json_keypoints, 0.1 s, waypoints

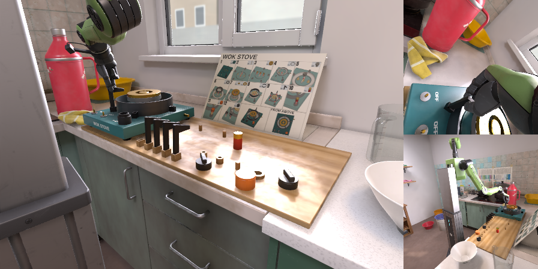R 517 -404 953, -7 -16 -99, 90 -43 1, 3, tips 15 37 124, 24 55 125, 6 56 125, -10 43 56. Base. Camera -401 -90 1097, 72 -59 -35, -64 -77 -2
{"arm": {"points": [525.6, -385.3, 1071.5, 506.9, -399.0, 953.2, 528.0, -409.1, 953.4], "thumb": [14.7, 37.4, 124.3], "index": [24.5, 55.2, 125.5], "middle": [5.7, 56.4, 124.7], "ring": [-10.4, 43.0, 56.1]}, "base": [0.0, 0.0, 0.000]}

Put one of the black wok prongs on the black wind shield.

{"arm": {"points": [525.5, -384.3, 1070.3, 507.9, -398.4, 952.0, 526.6, -407.6, 952.2], "thumb": [16.0, 50.6, 120.0], "index": [22.9, 48.2, 123.0], "middle": [6.0, 51.7, 122.6], "ring": [-10.4, 42.1, 56.7]}}
